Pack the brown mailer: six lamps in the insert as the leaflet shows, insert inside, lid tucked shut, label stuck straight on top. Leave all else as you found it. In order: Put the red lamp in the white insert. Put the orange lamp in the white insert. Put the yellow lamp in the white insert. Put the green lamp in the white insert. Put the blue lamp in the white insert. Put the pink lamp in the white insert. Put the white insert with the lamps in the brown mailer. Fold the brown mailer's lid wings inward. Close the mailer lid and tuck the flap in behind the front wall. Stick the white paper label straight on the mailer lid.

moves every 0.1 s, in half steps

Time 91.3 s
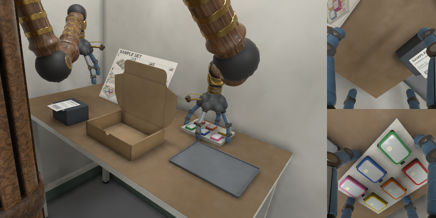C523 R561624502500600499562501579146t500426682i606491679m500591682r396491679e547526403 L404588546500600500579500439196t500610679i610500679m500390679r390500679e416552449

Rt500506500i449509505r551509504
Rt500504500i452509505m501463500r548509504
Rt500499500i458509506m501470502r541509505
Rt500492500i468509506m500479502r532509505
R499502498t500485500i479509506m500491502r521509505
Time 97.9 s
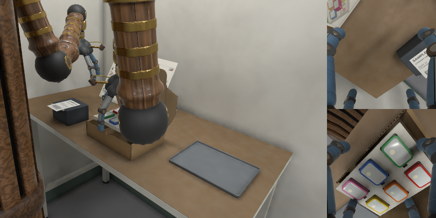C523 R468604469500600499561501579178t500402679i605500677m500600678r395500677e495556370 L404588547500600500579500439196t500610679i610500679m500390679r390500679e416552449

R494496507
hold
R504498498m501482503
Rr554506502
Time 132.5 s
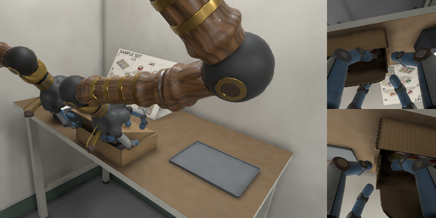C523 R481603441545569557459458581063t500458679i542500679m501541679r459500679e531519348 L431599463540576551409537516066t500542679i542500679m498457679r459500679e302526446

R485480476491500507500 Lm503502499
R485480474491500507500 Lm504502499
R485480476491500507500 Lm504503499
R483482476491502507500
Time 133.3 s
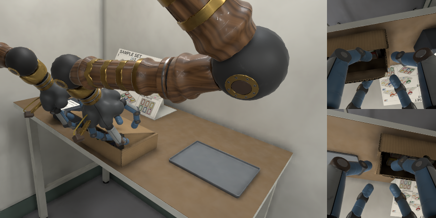C523 R474597431538578549463464586064t500458679i542500679m500541679r459500679e534517344 L431600463540577550408537516065t500542679i542500679m500458679r459500679e303526446

R493518491498500500500 Lm503503500
R495514495
R496506497
hold
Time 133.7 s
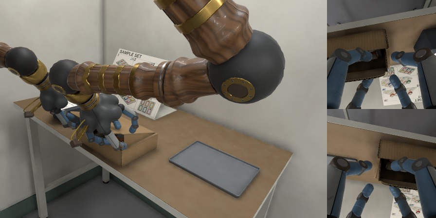C523 R473600430538579548463465586064t500458679i542500679m500542679r459500679e533518344 L431600463540577550408537516064t500542679i542500679m501459679r459500679e303526446

Lm502502499
hold
hold
Lm501502499
R498498498
R498496496 Lm501501499
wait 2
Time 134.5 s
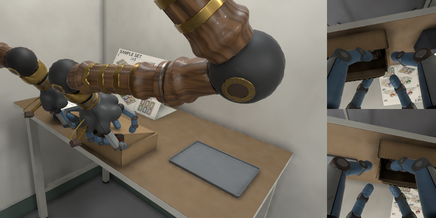C523 R473599429538579548463465586064t500458679i542500679m500542679r459500679e533518344 L431600463540577550408537516064t500542679i542500679m501459678r459500679e303526446

hold
R498506498 L498506496m500501500
R496512497502500500500 L495512495500500502500
R493520493502500498500e495506507 L493520493498500502500
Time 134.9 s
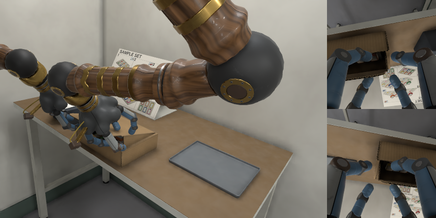C523 R473601429538578549463464586064t500458679i542500679m500542679r459500679e533519343 L431602462539577550408536516064t500542679i542500679m500459678r459500679e303526446

R493526491502500498500 L493526493m501500500
R493528493 L493528493
R493526493 L493528493
R495526493 L495526493
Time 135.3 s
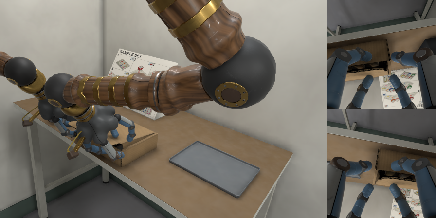C523 R472608428539578549463464586064t500458679i542500679m500542679r459500679e531521344 L430608461539577550408537515065t500542679i542500679m499458679r459500679e303528444

R495522495 L495522495m502501500
R498516496 L496516497
R498510496 L498510496m502502500
hold
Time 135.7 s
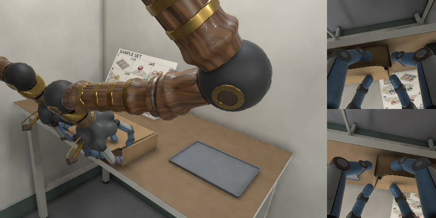C523 R471611427539578549463464586064t500458679i542500679m500542679r459500679e529522344 L429611460539577550408537515065t500542679i542500679m500458679r459500679e303529443

hold
R500500498 L498500498
Lm502502500
R500500500
R502500504502500498500 L502500504
R505500507504500498500 L507502507502500500500
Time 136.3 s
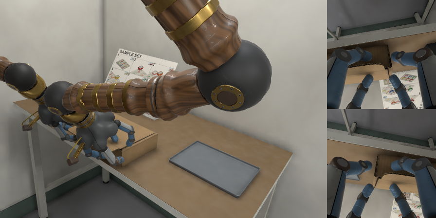C523 R472612428539577550463464585064t500458679i542500679m500542679r459500679e529522344 L430611461539577550408537515064t500542679i542500679m501459679r459500679e303529443

R510502513505500495500 L512504515506500497500
R514502518507500495500 L515504520507500495500
R517502522507500495500 L517502522507500493500
R519502524507500493500 L517502522507500493500m500500499
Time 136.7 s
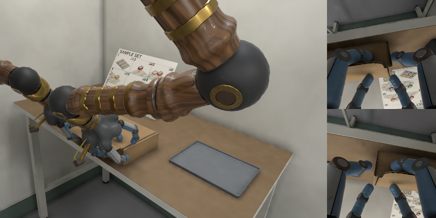C523 R476612432542573554461461584064t500458679i542500679m500542679r459500679e529522345 L433612466542573554410540517063t500542679i542501679m501460679r459500679e305530442

R517502524507500495500 L517502524507500495500m500499500
R519502524507500495500 L519504524507500495500
R519502522507500495500 L519504522507500495500i499499500m500499500
R517502520507500495500 L517504520507500495500
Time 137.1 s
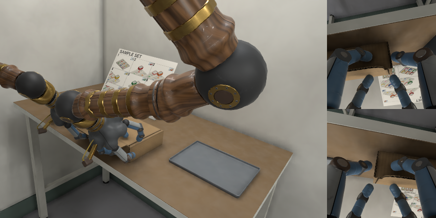C523 R480613438545568557460458581064t500458679i542500679m500542679r459500679e529522346 L438613471545569557411542519064t500542679i542500679m499458679r459500679e307532441

R510504513 L510504515
R503506506502500498500 L503506508504500498500
R500506500 L500506502
R500506498 L498506500
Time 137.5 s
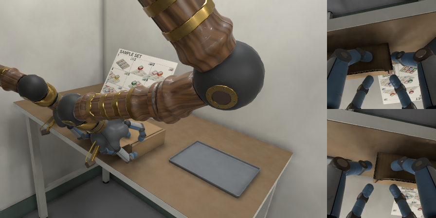C523 R481614439546567559459457581065t500458679i542500679m499542679r459500679e528523347 L439614473546567559412543520066t500542679i541500679m498457679r459500679e308533440

L498506500
Rm502499500 Lm504502501
Rm503499500
Li501500500m505503501
Rm504498501 Lm506503500
R500500496
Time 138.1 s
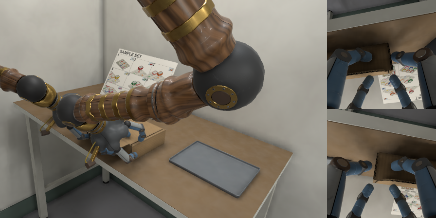C523 R481614439546566559459457580065t500458679i542500679m498543679r459500679e528523347 L439614472547566559413544521065t500542679i542500679m498457679r459500679e308533440

R501498492498502500500 Lm507503500
R504496483498508500500m504498500
R511492472498514498500 Lm507503500
R522492463498522498500m502496499
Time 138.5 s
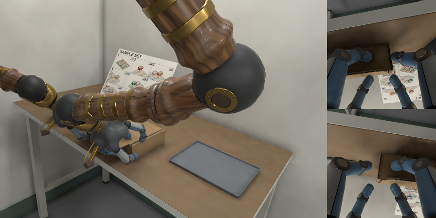C523 R482613436549567556464457583064t500458679i542500679m502542680r459500679e528524345 L439614473547566559413544521065t500542679i542500679m498458679r459500679e308533440

R531494456500530500500m500498499 Li499500500m508503500
R534494451500534500500m498500499 Lm508503499
R534494451500534500500 Lm508504499
R533490456500532498500
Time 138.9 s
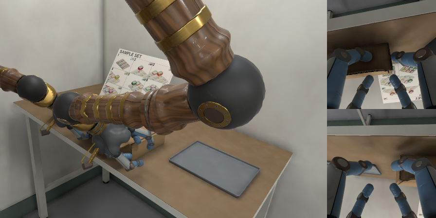C523 R490612425560567543484457589063t500458679i542500679m501541679r459500679e525527336 L439614473547566559413544521065t500542679i542500679m498457679r459500679e308533440

R530480462498526498500m499501500 Lm509504499
R520460479491508505500
R512438499483490510500
R506422513476474515500 Lm509504499
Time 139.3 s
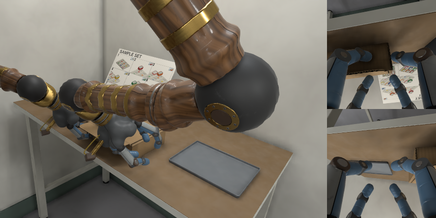C523 R495603420560572534492463592064t500458679i542500679m500541679r459500679e529523332 L439614473547566559413544520065t500542679i543500679m499457679r459500679e308533440

R503416526470462520500t500498500i502500500m500503500r497500500 Li498500499m510505499
R505430542468456520500t500492500i508500500m500508500r492500500
R509450555470452516500t500487500i513500500m500513500r486500500e560412549
R512468567471450512500t500484500i517500500m500517500r483500500e555410566
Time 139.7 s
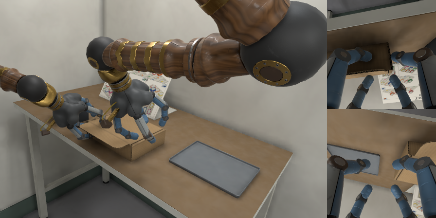C523 R496589429539586531466482592078t500451679i548500679m500548679r452500679e543506338 L439614473547566559413544520065t500542679i542500679m499458679r459500679e308533440

R513480575473448509500t500488500i514500500m500514500r487500500 Lm511505499
R514486581473446509500m500508500r492500500
R514486581473446509500
R514488581473448511500i501500500m500501500 Li497499500
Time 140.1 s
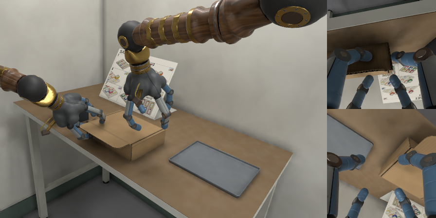C523 R499587443525594525437496577102t500439679i561500679m500561679r439500679e550487356 L439614473547566559413544520065t500542679i543500679m499458679r459500679e308533440

R512490583475448511500 Lm511505499
R505496592479446509500
R500504599481446508500 Li497499499m512505498
R497508603481446508500
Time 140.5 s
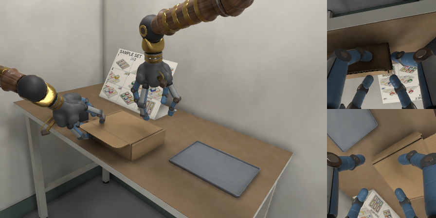C523 R500587465509599512409503541103t500439679i562500679m500561679r438500679e547475377 L439614473547566559413544520065t500542679i543500679m499458679r459500679e308533440

R495512603483448508500 Li496499499
R492516600485450508500
R495520591487456508500e433514595
R499530577491468505500 Lm513506498
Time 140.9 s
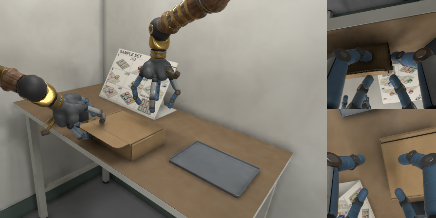C523 R499591486500600500400500504103t500439679i562500679m500561679r438500679e535475399 L439614473547566558413544520065t500542679i543500679m499457679r459500679e308533440

R502540564494480503500
R505546554496486502500 L498504498e511496509
R506546550498488502500 Li495499499
R505548540498490502500 L500502496
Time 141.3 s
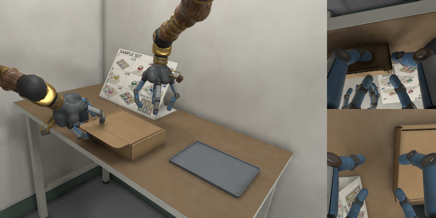C523 R499600500496600495400496491103t500439679i562500679m500561679r438500679e520484411 L439614473547566559412544520065t500542679i543500679m500457679r459500679e308532441

R503550526500494500500 L498498496m513507498
R501550512502496498500 L498496496m512507498
R500548500 L498496496i495499498
R501538496 Lm508506498
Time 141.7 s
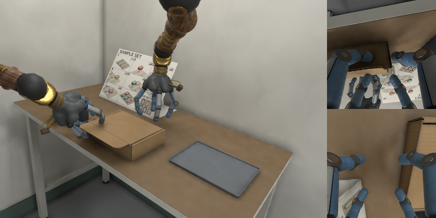C523 R500612504495600494401494488103t500439679i562500679m500561679r438500679e508492416 L439612473546566559412544520064t500542679i541500679m505459679r459500679e308532441

R501526496e473514511 L500498496
R500512496
R500502496 Li499499500
Li500499500m504503498
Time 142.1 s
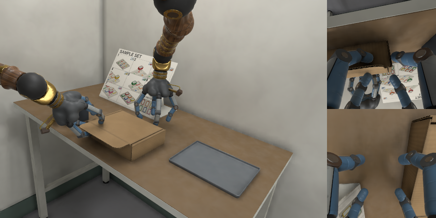C523 R500615504496600494401495488103t500439679i562500679m500561679r438500679e506493417 L439612472546567559412543520062t500542679i539500678m507461678r459500679e308532441

hold
Li501499501m503502499
Li502499501m502501499
Lt500505500i508499501m501495500r494500500
Lt500507500i511499501m500492500r493500500
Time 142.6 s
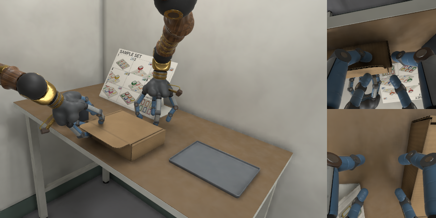C523 R500616504496600494401495488103t500439679i562500679m500561679r438500679e506493417 L439612472546567559412543520067t500545679i543499679m507459678r456500679e308532441

L498500496i508500501m500491501
Li504501500m495493501
L498498498m494497501
Lr499500500
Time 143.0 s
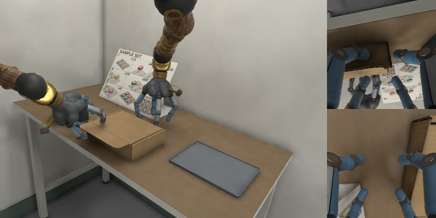C523 R500616504496600494401495488103t500439679i562500679m500561679r438500679e506493417 L438612472546567559412543520079t500549679i549500679m502451679r452500679e308532441

L498498498m497500500
L498496498
L498496496
hold
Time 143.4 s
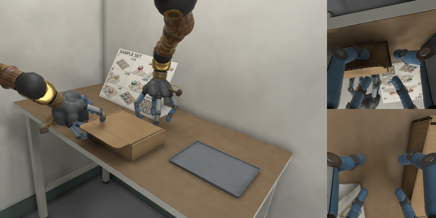C523 R500616504496600494401495488103t500439679i562500679m500561679r438500679e506493417 L438612472546567559412543520078t500549679i549500679m500451679r451500679e308532442

L498496496
hold
hold
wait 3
L500496496
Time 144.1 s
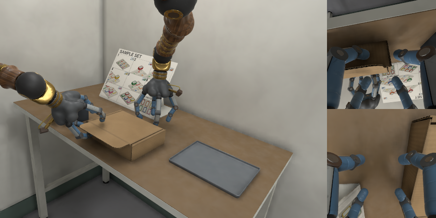C523 R500616504496600494401495488103t500439679i562500679m500561679r438500679e506493417 L438612472546567559412543520078t500549679i549500679m500451679r451500679e307532442

hold
hold
hold
L495500493t500505500i505500500m500495500r495500500
L490500485498500500500t500506500i506500500m500494500r494500500
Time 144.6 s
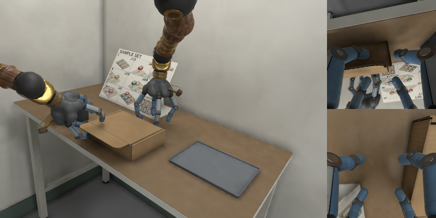C523 R500616504496600494401495488103t500439679i562500679m500561679r438500679e506493417 L437612471546567558412543520083t500552679i551500679m500449679r449500679e307532441

L485500478496500502500i505500500
L480502472
L480502468496500502500
L484502468496498502500
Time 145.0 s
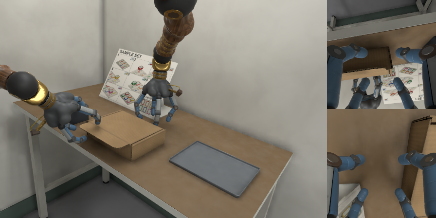C523 R500616504496600494401495488103t500439679i562500679m500561679r438500679e506493417 L433612465545569557411542519090t500555679i555500679m500445679r445500679e304531441

R495498495 L494500467494496503500
R491498489 L503498461492496503500
R490498487 L507496463490496501500
R492500487 L510496465490496501500
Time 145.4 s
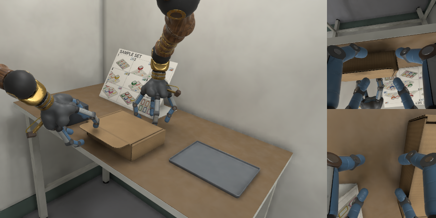C523 R498616502496600495401496488103t500439679i562500679m500561679r438500679e508493416 L434612457542573553410542513090t500555679i555500679m500445679r445500679e305533438

R492500487 L510496465490494501500
R493498489 L510496465492494501500
L512492470492496503500
L517490478494496503500
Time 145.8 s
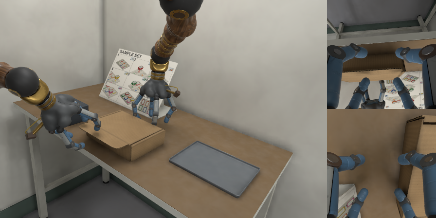C523 R498616501496600494401495488103t500439679i561500679m499561679r438500679e510493414 L437611450539577550409541508090t500555679i555500679m500445679r445500679e309536435

L520488483494496501500
Rm502502500 L520488485496496500500
R498500496500500500500 L522486485496496500500
L522486483496496500500
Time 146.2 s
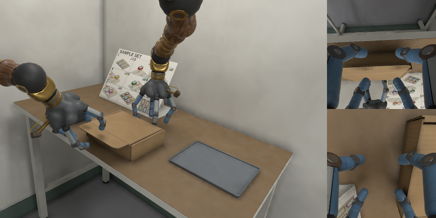C523 R498616501496600494401495488103t500439679i561500679m499561679r438500679e509493414 L442608447537579548409541503090t500555679i555500679m500445679r445500679e314539433

L522486483496498499500
L520488485496498499500
Ri501500500m502502501 L521488487494496501500
L520488485
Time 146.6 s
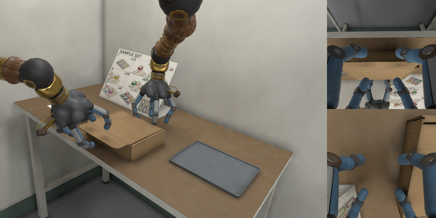C523 R498616501495600494401495488103t500439679i561500679m500561679r438500679e509493414 L447606444536581546409540499090t500555679i555500679m500445679r445500679e319542430

L517488488498498500500
Rm502502500 L511492491498498500500
hold
L500498498
